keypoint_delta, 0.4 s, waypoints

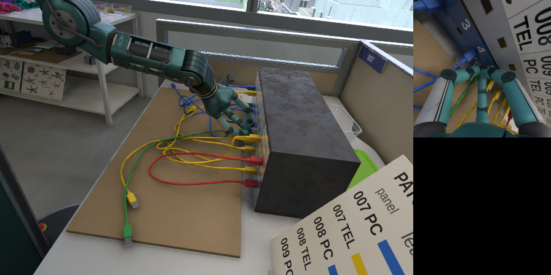R 140 382 615, 76 64 -10, 21 -39 -90, 5, tips 0 -14 151, 3 2 148, -14 8 151. Base. Camera 442, 4 57 82, 100 -7 0

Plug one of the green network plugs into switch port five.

R491507500503498505505493496t500497500i503502501m498502500 B500500500
